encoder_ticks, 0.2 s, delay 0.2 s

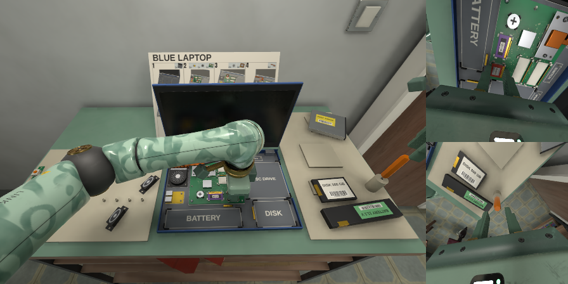R joints 67 78 -48 102 133 -130 11, 423 -474 181, 0 -1 -100, 84 -55 0, 34. L joints 71 2 -81 91 105 -120 -143, 399 -61 34, 0 -1 -100, 100 1 0, 26. Torso joints 323. Base. Head -1 47. Camera 151 -1 508, 68 -1 -73, -1 -100 0
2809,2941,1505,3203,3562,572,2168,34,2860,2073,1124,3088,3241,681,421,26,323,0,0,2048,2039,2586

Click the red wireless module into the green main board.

2809,2941,1505,3203,3562,572,2168,34,2856,2074,1123,3086,3236,684,418,0,323,0,0,2048,2038,2587
